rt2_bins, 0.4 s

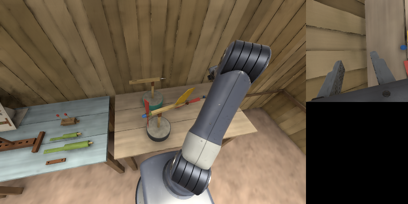R 582 -411 260, 63 -42 -66, -77 -21 -60, 46. Base. Head -12 52. Camera 15 137 809, 61 -13 -78, -20 -98 0

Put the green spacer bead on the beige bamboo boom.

0 87 85 78 131 172 148 149 128 128 128 128 128
